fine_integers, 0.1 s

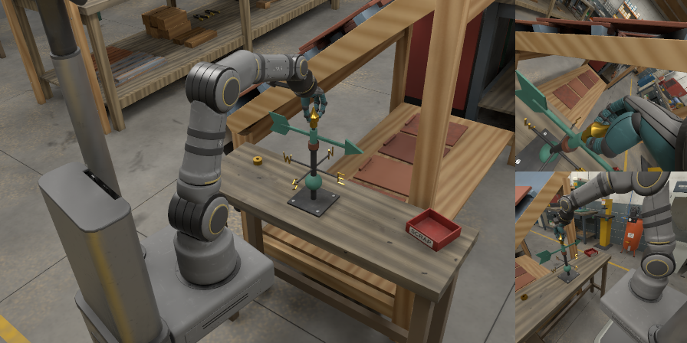R 546 130 1044, -1 0 -100, 99 12 -1, 23, tips 13 22 104, 18 57 105, 3 57 105. Base. Camera -363 -721 1758, 51 63 -58, 74 -67 -6
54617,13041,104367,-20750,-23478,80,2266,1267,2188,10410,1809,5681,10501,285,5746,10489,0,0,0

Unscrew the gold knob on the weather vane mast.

54842,13105,104356,-14255,-28025,-30,767,1420,4210,9717,1691,4335,10041,351,5001,10244,-4,-1,1
